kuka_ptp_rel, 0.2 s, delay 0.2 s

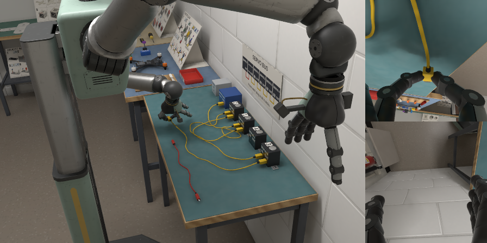R joints -21 132 -4 82 -65 43 8, 457 -614 433, 0 0 -100, 0 100 0, 126, tips 0 -75 145, 23 74 147, 0 74 147, -23 74 147. L joints -14 28 -23 118 -25 -112 62, 308 313 53, -2 55 -84, -99 -14 -7, 9, tips 0 17 144, 23 -94 136, 0 -10 146, -23 -95 136. Torso joints 870. Base. Camera 72 -1166 888, 17 85 -50, 97 -23 -6

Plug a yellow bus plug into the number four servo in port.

R: PTP_REL {A1 0.16, A2 -0.05, A3 -0.08, A4 0.09, A5 -0.03, A6 -0.05, A7 -0.03}
L: PTP_REL {A1 3.37, A2 0.96, A3 -4.48, A4 -0.31, A5 -3.40, A6 1.67, A7 -0.44}
L: GRIP(0.0)
L: SET_thumb({thumb_x 0.0, thumb_y -2.7, thumb_z -1.8})
L: SET_index({index_x 0.0, index_y 4.8, index_z 3.0})
L: SET_middle({middle_x 0.0, middle_y 3.8, middle_z -3.6})
